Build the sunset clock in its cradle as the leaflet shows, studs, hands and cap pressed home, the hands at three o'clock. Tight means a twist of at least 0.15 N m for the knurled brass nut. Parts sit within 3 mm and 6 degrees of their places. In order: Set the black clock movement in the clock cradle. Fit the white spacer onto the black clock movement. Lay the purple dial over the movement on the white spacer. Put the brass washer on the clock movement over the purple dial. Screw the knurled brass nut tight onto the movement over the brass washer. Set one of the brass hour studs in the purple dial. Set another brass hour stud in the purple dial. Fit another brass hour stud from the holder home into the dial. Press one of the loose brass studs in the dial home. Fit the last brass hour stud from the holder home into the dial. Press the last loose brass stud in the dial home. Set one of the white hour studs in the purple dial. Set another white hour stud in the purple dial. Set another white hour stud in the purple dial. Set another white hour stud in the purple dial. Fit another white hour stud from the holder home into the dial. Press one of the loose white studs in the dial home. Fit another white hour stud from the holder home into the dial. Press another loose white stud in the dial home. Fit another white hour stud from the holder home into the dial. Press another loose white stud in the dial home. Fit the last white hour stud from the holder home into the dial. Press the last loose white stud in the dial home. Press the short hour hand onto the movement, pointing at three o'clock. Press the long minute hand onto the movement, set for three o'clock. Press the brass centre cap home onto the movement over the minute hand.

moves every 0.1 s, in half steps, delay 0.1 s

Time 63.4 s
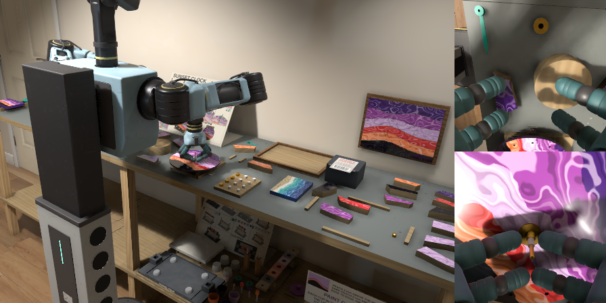C522 R475653596503600501598497518016t519483610i519516609m481510606r481490606e520567543 L417634637503600499550500586038t519527612i519473612m481473612r481527612e341561630

R514432486m500505502r500495502 L489542519498472491500t500498499i500503499m500503499r500497499e489512496
R530422474500508500500m500504502r500496502 L489542519498472491500t500490493i500515490m500515490r500485490
R544434465500542500500r500497502 L489542519498474491500t500495497i500508495m500508495r500492495
R547456463500582500500m500502501e527472451 L490542520498474491500t500488493i500517488m500517488r500483488
R549474462500610503500e526480449 L488542520498472491500t500502502i500496504m500496504r500504504
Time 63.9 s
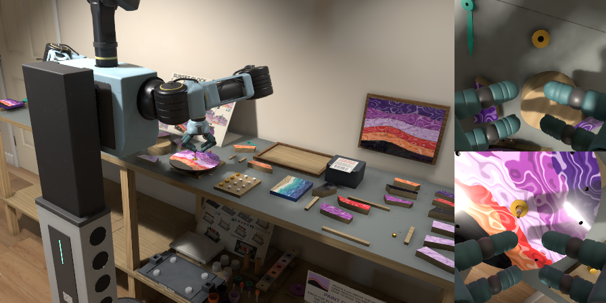C522 R481639592503600501600497504019t519482610i519517609m481516608r481484608e526560534 L415644642510600498531499595015t519517607i519486605m481486604r481514605e338564629

R549482462500620503500 L488542520498472491500e489526496
R554484455501622502500 L489538519499474493500t500505503e489526496
R562484449500624500500 L491534515498478494500i500495503m500495503
R566484445500624500500 L494526512498484494500
R568484444501624502500 L495518507499488496500
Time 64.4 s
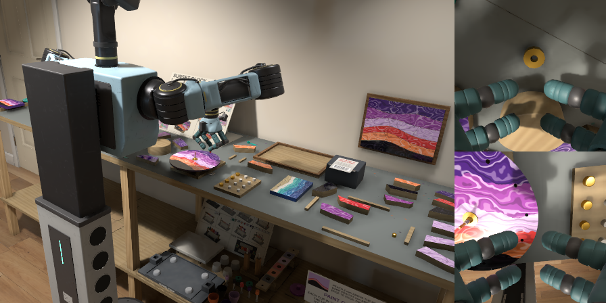C522 R493635583502600500563499423019t519482610i519517609m481517609r481483609e532557519 L413653646516599498512500599021t519519609i519482609m481482609r481518609e336568628

R568484444501622502500 L498510504
R569484445500622500500e512500419
R565484446498616501500e508500420 L499500498
R560484450500608500500e503502429
R547488460500586500500
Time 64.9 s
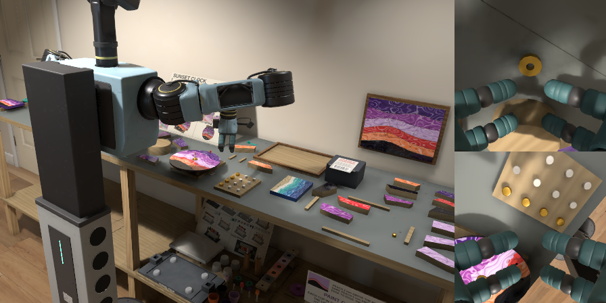C522 R508632571500600500476500403019t519482610i519517609m481517609r481483609e535558500 L412655647517598498508500600022t519519609i519481609m481481609r481519609e336569628

R536492472500562500500
R520496484500536500500
hold
hold
hold
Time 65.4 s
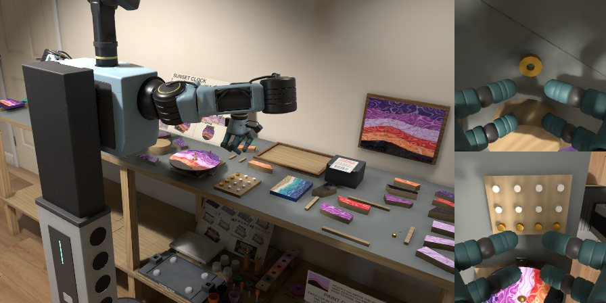C522 R514631567500600501442500419019t519482610i519517609m481517609r481483609e535559494 L412655647517598499508500600022t519519609i519481609m481481609r481519609e336569628

L500500497500506500500
L499502496500512500500
L498506494500522500500
L498508494500530500500
L496508495500534500500
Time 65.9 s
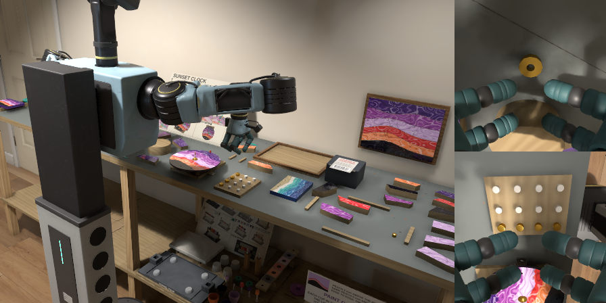C522 R514630567500600500442500419019t519482610i519517609m481517609r481483609e535559494 L412656647517598497517500599022t519519609i519481609m481481609r481519609e337569628

L496510495500532500500
L498518494500522500500
L499526496
L498526497
L499520498
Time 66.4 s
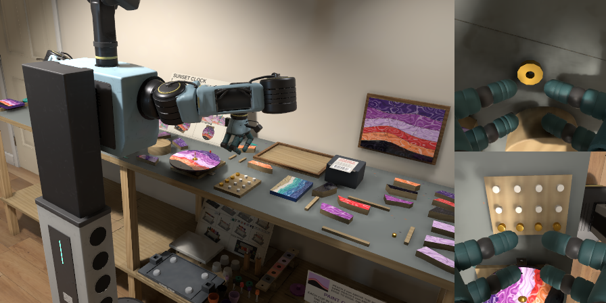C522 R514630567500600500442500418019t519482610i519517609m481517609r481483609e535559494 L412660646516598494535501594022t519519609i519481609m481481609r481519609e338570629

L499512498502500499500
hold
hold
hold
Lt500495500i500505500m500505500r500495500
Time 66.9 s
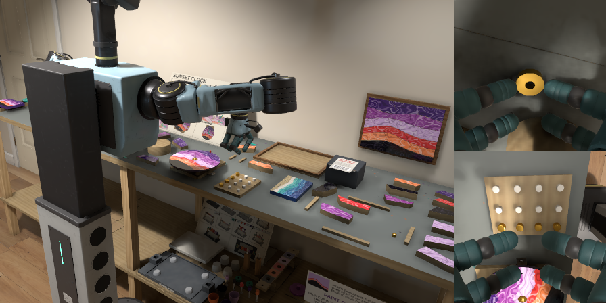C522 R514630567500600500442500418019t519482610i519517609m481517609r481483609e535559494 L412662646516598494535500594022t519519609i519481609m481481609r481519609e339571629

hold
Lt500495500i500505500m500505500r500495500
Lt500499500i500501500
Lt500499499i500503498m500501499r500498499
Lt500498498i500504497m500502498r500498498
Lt500496498i500505497m500503498r500497498
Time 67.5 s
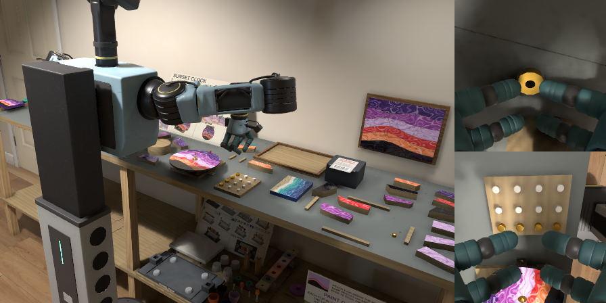C522 R514630567500600500442500418019t519482610i519517609m481517609r481483609e535559494 L412662646516598494535500594013t519515609i519485609m481487608r481513608e339571629

L499494498t500496498i500505497m500504498r500496498
L500484497i500506497
L505464493t500495497i500507496m500503498r500497498
L516444488i500508496
L542432472500490500500m500502499r500498499
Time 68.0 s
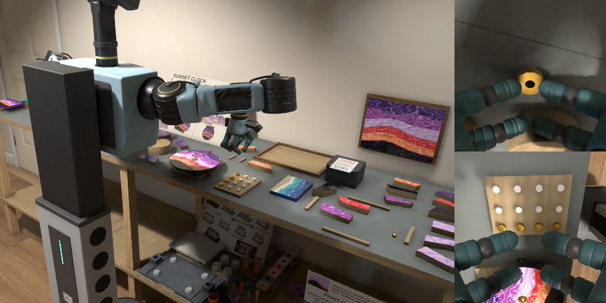C522 R514630567500600500442500418019t519482610i519517609m481517609r481483609e535559494 L413657645517598494534500594013t519514609i519485609m481491606r481509606e337569629

L570430453500480500500e536474517
L597444436500466500500e570470531
L613462426500458500500
L620476420500454500500
L622484419499456498500
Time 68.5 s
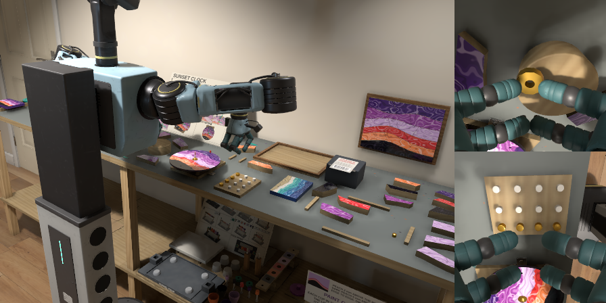C522 R514631567500600500442500418019t519482610i519517609m481517609r481483609e535559495 L434646632517599499510499599013t519514609i519485610m481492605r481507606e353564635

L622486419499458498500
L621486417499458498500e642494505
L622486416499458498500e645494493
L624486418499458498500e640498481
L617486423499460498500e632502470
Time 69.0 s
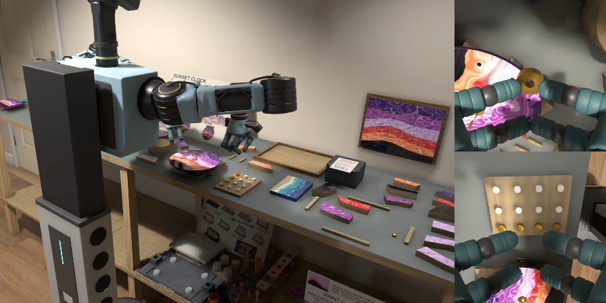C522 R514631567500600500442500418019t519482610i519517609m481517609r481483609e535559494 L461643615516599504478499598013t519514609i519485610m481492605r481507606e384563636

L607486429500462497500e620504461
L585488443500470497500e591504464
L561492457500478497500
L533496477
L513498490
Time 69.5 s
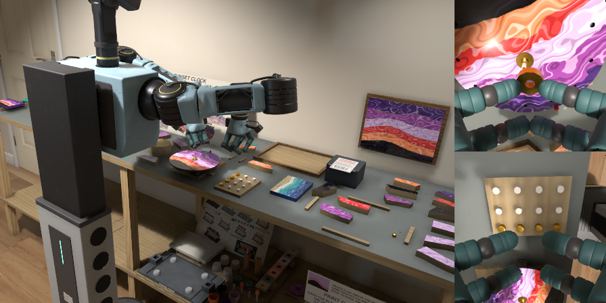C522 R514631566500600500442500418019t519482610i519517609m481517609r481483609e535559494 L479641603515599508458499591013t519514609i519485610m481492605r481507606e404564628

Lt500495498i500509494
L497498500499500498500
hold
L497500500
L496504501
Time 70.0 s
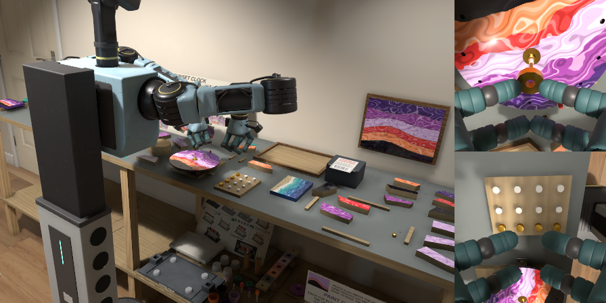C522 R514631566500600500442500418019t519482610i519517609m481517609r481483609e535559494 L480641603516599507457500590013t519514610i519485609m481492605r481507606e404564628

L496508501t500496498i500506496m500498501r500502501
L496512501t500497498i500505497m500497502r500503502
L496512501
L496512501
L497512500
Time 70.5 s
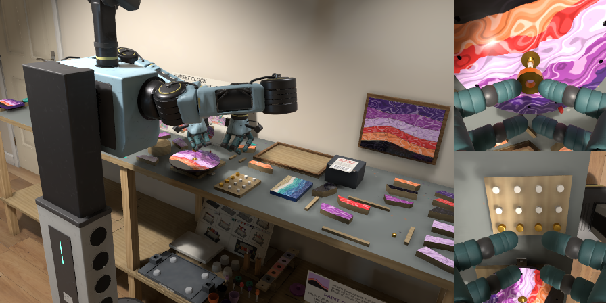C522 R514631566500600500442500418019t519482610i519517609m481517609r481483609e535559494 L479643603515599507457500590013t519514610i519485610m481490607r481510607e404565628

L497512500
L497512500
L497514500
L497514500
L497514500
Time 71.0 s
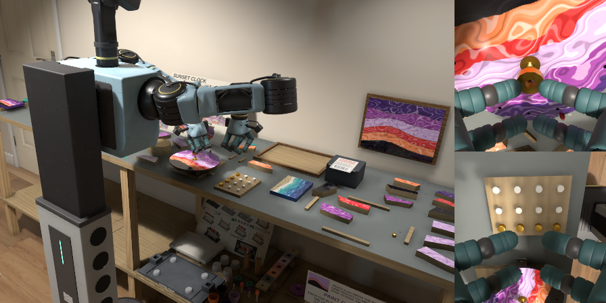C522 R514631566500600500442500418019t519482610i519517609m481517609r481483609e535559494 L479646603516599507457500590013t519514610i519485610m481490607r481510607e404567628

L497512500
L496510498
L496508498
hold
L499502498
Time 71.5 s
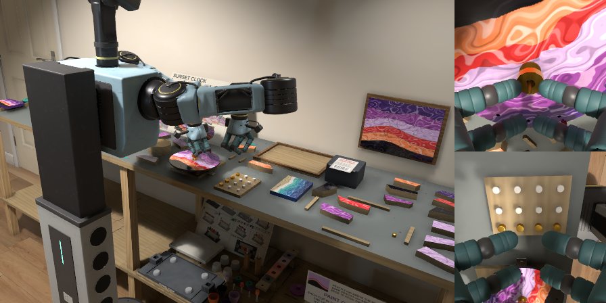C522 R514631566500600500442500418019t519482610i519517609m481517609r481483609e535559494 L479649603515599507457500590013t519514610i519485610m481490607r481510607e405568628

L499502498
hold
L497502500
L497502500
L497504500
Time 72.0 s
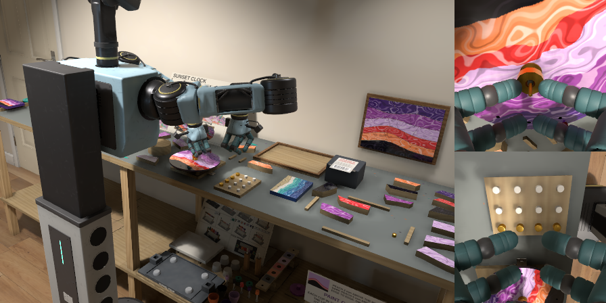C522 R514631566500600500442500418019t519482610i519517609m481517609r481483609e535559494 L479650603516599507457500590013t519514610i519485610m481490607r481510607e405568628

L497504500
hold
L497502500
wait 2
L499502496500524500500i500505496m500501499r500499499
L500502490500554500500t500497498i500506496
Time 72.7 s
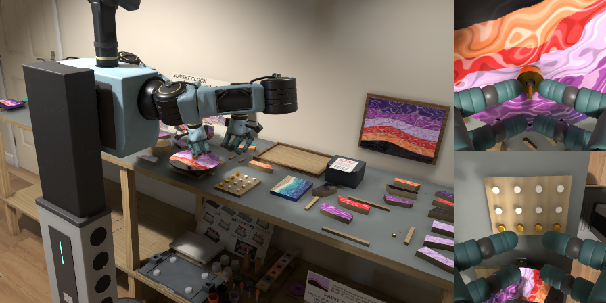C522 R514631566500600500442500418019t519482610i519517609m481517609r481483609e535559494 L479650603516599507458500591012t519514609i519486609m481490607r481510607e405569628

L500502484500588500500t500496498m500502499r500498499
L498500481500614500500i500507496m500502499r500498499
L494500479499628498500t500495498i500508495m500502499r500498499
L491500479500634497500
L485502481500636497500t500495497
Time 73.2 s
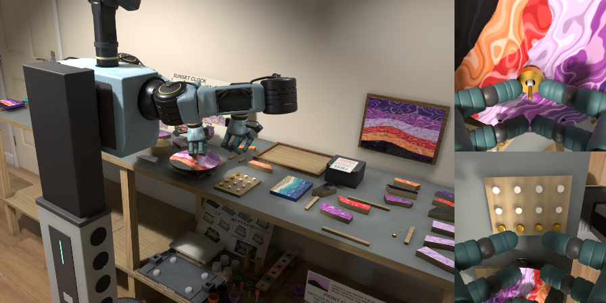C522 R514631566500600500442500418019t519482610i519517609m481517609r481483609e535559494 L480650599516599494531500595012t519514609i519486609m481492606r481508606e403571629

L482502484500636500500
L480502488500636500500e511510494
L477502490500636500500
L476502496499636498500
L474502500497636500500
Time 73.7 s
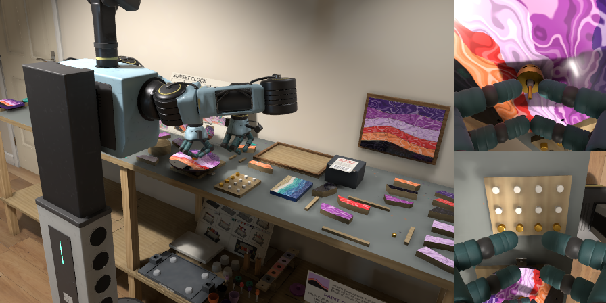C522 R514631566500600500442500418019t519482610i519517609m481517609r481483609e535560494 L476650596503599484598500521012t519514609i519486609m481492606r481508606e405573628

L475502504498636501500
L476502509500636500500
L480502513500636500500
L482502516500636500500
L486502518500634500500
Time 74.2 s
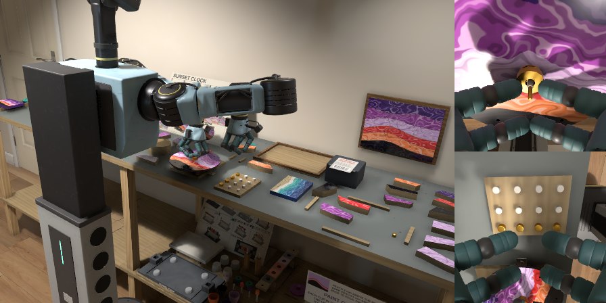C522 R514631566500600500442500418019t519482610i519517609m481517609r481483609e535560494 L471650597488599488567500426012t519514609i519486609m481492606r481508606e408574626

L489502521500634500500
L495500522501636502500e517488489
L499500521501636502500e515486490
L503500520501636502500e506484495
L508502519500636500500e502486499
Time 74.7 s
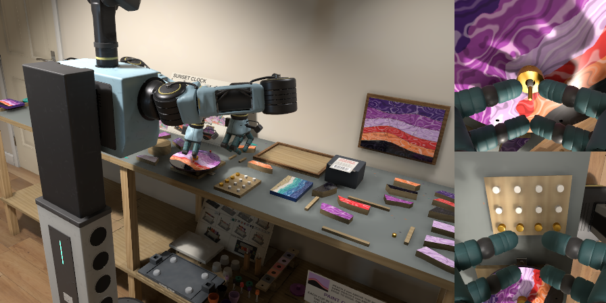C522 R514631566500600500442500418019t519482610i519517609m481517609r481483609e535559494 L470650602484599505471500404012t519514609i519486609m481492606r481508606e410572624

L511502517500636500500
L514502514500634500500
L517500509501634502500
L517500505501632502500
L516500500502614499500
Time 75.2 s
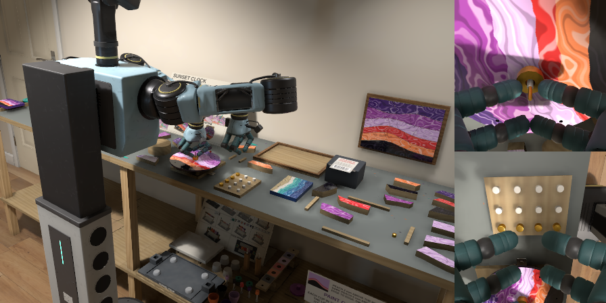C522 R514631566500600500442500418019t519482610i519517609m481517609r481483609e535559494 L473650606496599516403500477012t519514609i519486609m481492606r481508606e410569625

L512500499502590499500
L506502498500554500500
L502502499500526500500
hold
hold
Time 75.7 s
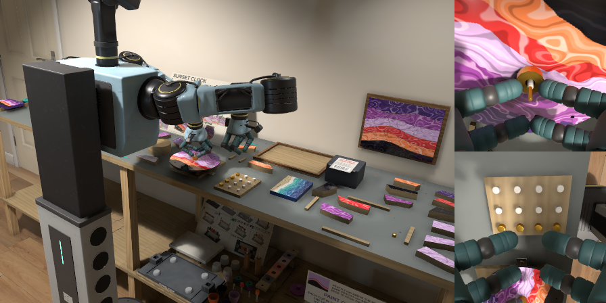C522 R514631566500600500442500418019t519482610i519517609m481517609r481483609e535559494 L476651606505599516404500528012t519514609i519486609m481492606r481508606e408568626

hold
L494502499500488500500t500498499i500504498
L493502501500474500500t500500501i500501500
L486502501500436500500t500502500i500498500m500498500r500502500
L480502500500398500500t500505500i500495500m500495500r500505500
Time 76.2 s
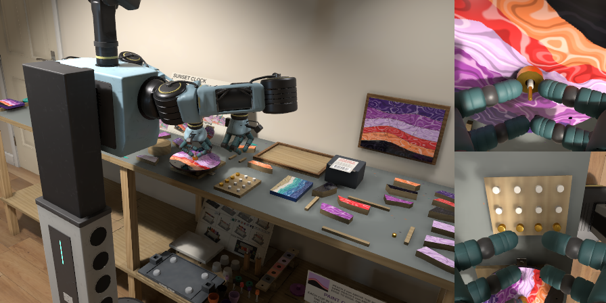C522 R514631566500600500442500418019t519482610i519517609m481517609r481483609e535559494 L475651606502599517401500514013t519514609i519485609m481492606r481508606e409568626

L476502496500374500500
L477500493503364500500
L479498489501364502500t500501500
L480498485500364500500t500499500i500501500m500497501r500504501
L484498480500364500500t500499500i500501500m500496502r500504502
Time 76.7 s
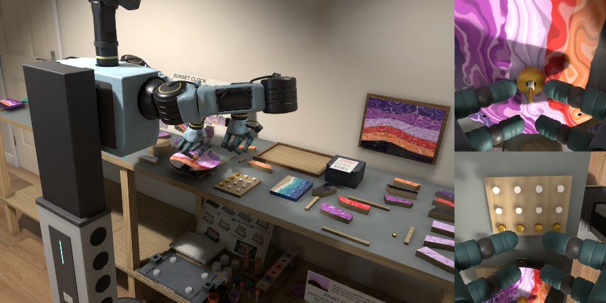C522 R514631566500600500442500418019t519482610i519517609m481517609r481483609e535559494 L471651604487599511436500423022t519519609i519481609m481487606r481513606e410572624

L488498479500364500500m500496503r500504503e500506500
L493500478500364500500m500497502r500503502e498508501
L498500478500364500500
L501498479500364500500
L505498481500366500500m500499501
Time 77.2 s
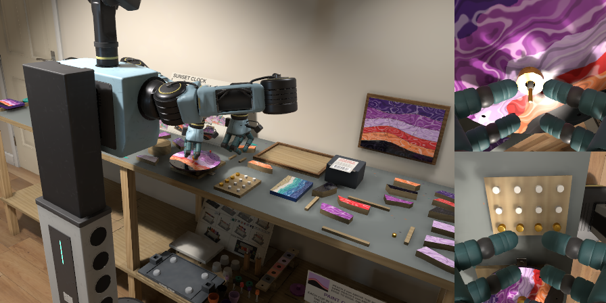C522 R514631566500600500442500418019t519482610i519517609m481517609r481483609e535559494 L470651599484598494535500406020t519518609i519482609m481483608r481517609e409574625

L509498483500366500500
L513500484500366500500
L517500489500364500500
L519500492500364500500
L520498497500364500500
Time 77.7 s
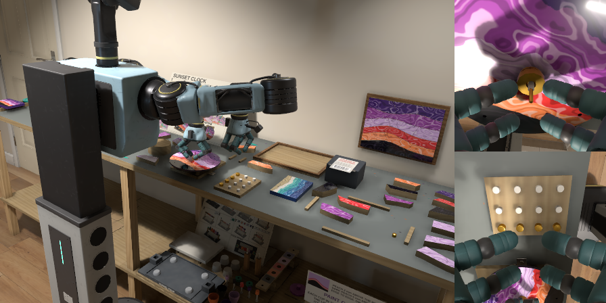C522 R514631566500600500442500418019t519482610i519517609m481517609r481483609e535559494 L474651596497599483598500482020t519518609i519482609m481482609r481517609e405575627

L520498502500364500500e486488508
L518498506500364500500e488484507
L516498510499364498500e494484505
L514498514499364498500
L509500518500364500500
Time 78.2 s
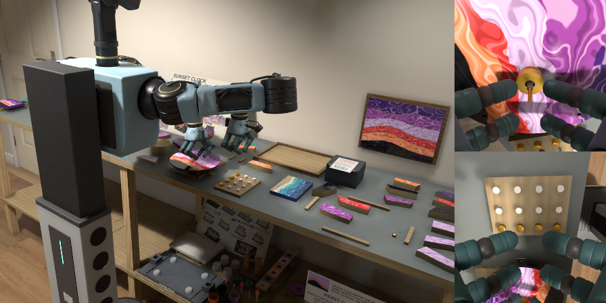C522 R514631566500600500442500418019t519482610i519517609m481517609r481483609e535559494 L479651598513599489564500577020t519518609i519482609m481482609r481517609e403572629

L506498521500364500500
L500500520500364500500
L496500521500364500500
L493500521500368500500
L491498517502386499500
